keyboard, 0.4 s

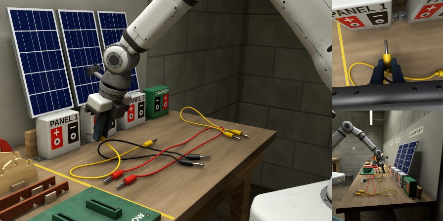R -163 307 863, -28 94 19, 58 1 81, 14. Camera 375, 1 26 96, 100 -3 0

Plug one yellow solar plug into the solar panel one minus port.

> a10 f7 w3 q1 x14
